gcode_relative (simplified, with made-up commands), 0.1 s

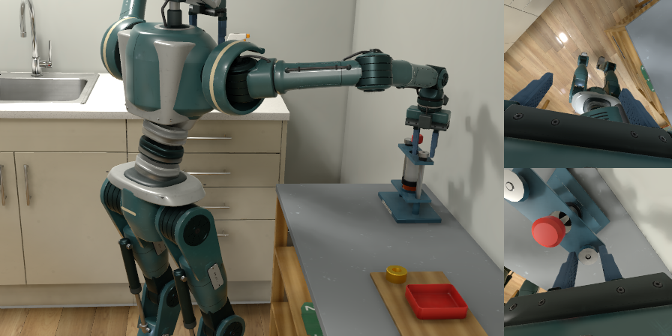R 516 -482 1024, 0 -1 -100, 31 -95 1, 36. L 260 126 1270, 0 0 -100, 0 -100 0, 110. Base. Camera -1093 -1340 1626, 68 64 -36, 69 -72 4

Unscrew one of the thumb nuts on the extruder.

T1 G91 G1 X0.0 Y0.0 Z0.0 A0.0 B0.0 C2.4 S0.0
